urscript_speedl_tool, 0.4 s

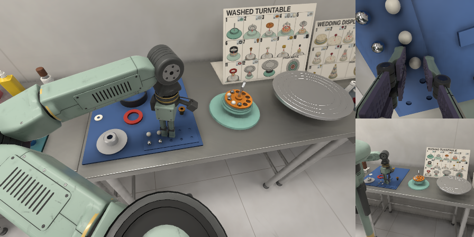R -29 453 333, 0 100 0, 16 0 99, 23. Base. Head -10 50. Camera 486, 0 77 64, 100 0 0

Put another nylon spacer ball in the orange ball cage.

speedl(in_tool([0.001, -0.001, 0.002, 0.00, 0.00, 0.00]), a=5)
rq_move(234)
set_base([0.000, 0.000, 0.000])
set_head([0.00, 0.00])
